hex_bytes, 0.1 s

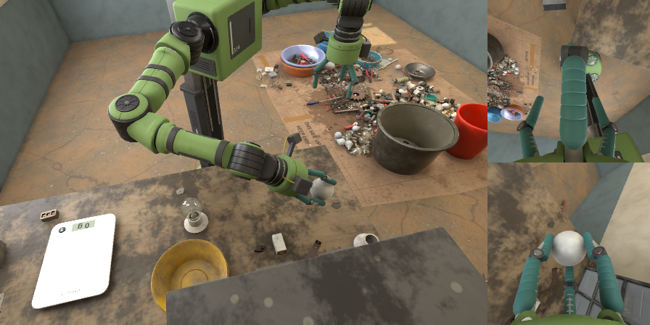R 167 549 398, 78 62 12, 61 -79 9, 52. L 246 460 696, 0 100 0, -54 0 -84, 102. Camera 669, -3 74 67, 100 4 0

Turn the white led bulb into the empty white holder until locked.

71A85F8997FC7E681C96E800800800800800800000
